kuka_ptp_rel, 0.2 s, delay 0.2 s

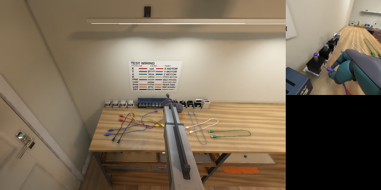R joints 22 76 163 -45 -52 115, 707 -371 895, 49 -14 -86, -28 -96 0, 0, tips 16 41 122, 16 64 122, 7 33 71, -8 29 64, -17 31 57. Torso joints 714. Base. Camera 35 145 1704, 74 -23 -64, -30 -95 0

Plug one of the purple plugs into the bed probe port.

PTP_REL {A1 -0.02, A2 0.05, A3 2.9, A4 0.02, A5 -0.05, A6 -0.03}
